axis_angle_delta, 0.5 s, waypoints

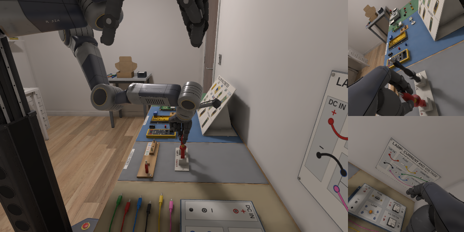R 488 -258 489, 0 0 -100, 100 0 0, 96, tips 15 -12 123, 21 106 124, 4 106 125, -13 107 122, -28 104 102. L 511 124 125, 0 0 -100, 34 -94 0, 9, tips 15 -33 124, 24 -57 126, 6 -59 125, -10 -43 56, -22 -42 51. Base. Camera 548 -510 482, -11 92 -38, 99 12 0

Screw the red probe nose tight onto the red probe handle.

right position: 0.0 0.0 0.0; rotation: -0.86 0.51 -0.07 0.1
left position: 0.0 0.1 -0.8; gripper: 0.0; thumb: 0.1 -1.0 -0.3; index: -0.1 0.5 -0.2; middle: 0.0 0.5 -0.2; ring: 0.0 0.0 0.0; little: 0.0 0.0 0.0
base: 0.0 0.0 0.0
